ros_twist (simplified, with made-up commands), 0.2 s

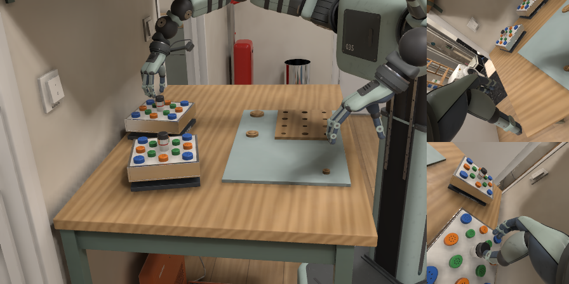R 625 -320 136, 0 0 -100, 82 57 0, 36, tips 12 15 104, 20 63 105, 5 63 105, -9 34 52. L 414 338 183, 1 0 -100, -90 44 -1, 81, tips 13 10 103, 18 -89 104, 3 -89 105, -11 -90 102. Base. Camera 1007 1014 563, -35 -84 -40, -91 41 -5

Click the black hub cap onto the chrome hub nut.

right_twist: {linear: {x: 0.033, y: 0.020, z: -0.029}, angular: {x: 0.00, y: 0.01, z: 0.00}}
right_gripper: {position: 0.036}
right_thumb: {thumb_x: 0.000, thumb_y: 0.000, thumb_z: 0.000}
right_index: {index_x: 0.000, index_y: 0.000, index_z: 0.000}
right_middle: {middle_x: 0.000, middle_y: 0.000, middle_z: 0.000}
right_ring: {ring_x: 0.000, ring_y: 0.000, ring_z: 0.000}
left_twist: {linear: {x: 0.003, y: 0.002, z: -0.002}, angular: {x: 0.00, y: 0.00, z: 0.00}}
left_gripper: {position: 0.081}
left_thumb: {thumb_x: 0.000, thumb_y: 0.000, thumb_z: 0.000}
left_index: {index_x: 0.000, index_y: 0.000, index_z: 0.000}
left_middle: {middle_x: 0.000, middle_y: 0.000, middle_z: 0.000}
left_ring: {ring_x: 0.000, ring_y: 0.000, ring_z: 0.000}
cmd_vel: {linear: {x: 0.000, y: 0.000}, angular: {z: 0.00}}
